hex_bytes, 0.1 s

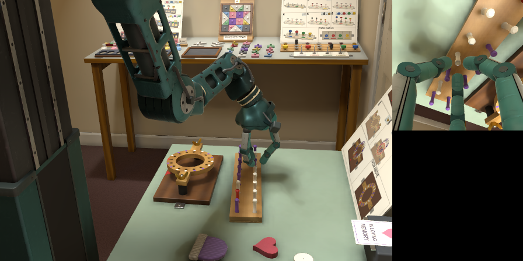R 126 525 1017, 0 100 0, -99 0 14, 19, tips 0 -18 153, 15 9 152, -16 9 152. Base. Camera 595, -2 40 92, 100 5 0

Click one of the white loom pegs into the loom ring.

800800800800800800DDB800800800800800800800800800800800800
